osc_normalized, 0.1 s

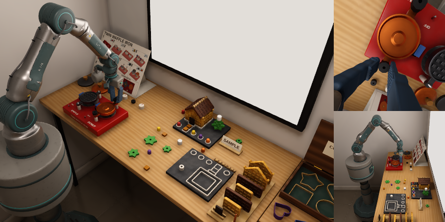R 544 93 104, -1 0 -100, -28 96 1, 25. Base. Camera -185 -1105 1139, 53 56 -63, 73 -68 0

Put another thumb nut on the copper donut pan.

[0.018, -0.002, -0.001, -0.002, -0.001, -0.349, 0.76, 0.000, 0.000, 0.000]
